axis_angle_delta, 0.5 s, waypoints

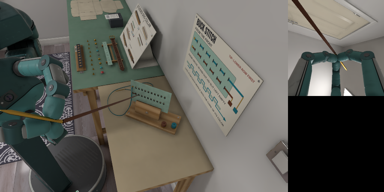R -153 -620 719, 2 -98 21, -13 20 97, 0, tips 0 -5 137, 10 6 137, -6 4 137. Base. Camera -194 -753 889, 56 37 -74, 59 -81 4

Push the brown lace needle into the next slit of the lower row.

position: -0.4 -0.2 0.4; rotation: -0.18 -0.33 -0.93 0.2; gripper: 0.4; thumb: 0.0 1.5 -1.2; index: -1.7 -1.0 -1.5; middle: 1.8 -1.1 -1.7
base: 0.0 0.0 0.0
